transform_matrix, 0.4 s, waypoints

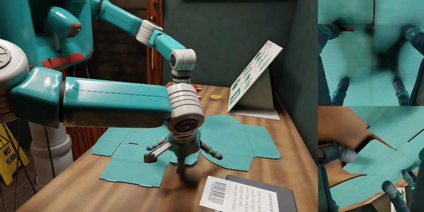R 529 -162 26, -1 59 -80, 0 80 59, 49, tips 0 -32 114, 90 0 114, 0 30 111, -90 0 114. L 492 73 15, 0 -1 -100, 70 72 0, 101, tips 0 57 123, 58 0 123, 0 -57 123, -57 0 123. Base. Camera 563 -654 340, -19 92 -35, 98 20 1
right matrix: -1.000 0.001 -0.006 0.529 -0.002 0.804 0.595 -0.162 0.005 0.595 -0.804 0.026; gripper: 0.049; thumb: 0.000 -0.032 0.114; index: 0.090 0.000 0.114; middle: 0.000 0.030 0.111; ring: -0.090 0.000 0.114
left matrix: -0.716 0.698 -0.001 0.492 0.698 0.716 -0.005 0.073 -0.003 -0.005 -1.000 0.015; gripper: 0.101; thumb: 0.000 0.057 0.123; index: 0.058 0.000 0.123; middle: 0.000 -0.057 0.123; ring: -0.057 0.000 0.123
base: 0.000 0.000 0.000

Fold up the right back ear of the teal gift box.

right matrix: -1.000 0.001 -0.001 0.530 0.000 0.619 0.786 -0.161 0.002 0.786 -0.619 0.040; gripper: 0.043; thumb: 0.000 -0.026 0.113; index: 0.094 0.000 0.110; ring: -0.094 0.000 0.110
left matrix: -0.716 0.698 0.001 0.491 0.698 0.716 -0.009 0.074 -0.007 -0.006 -1.000 0.004; gripper: 0.100; index: 0.052 0.000 0.125; middle: 0.000 -0.056 0.124; ring: -0.061 0.000 0.123
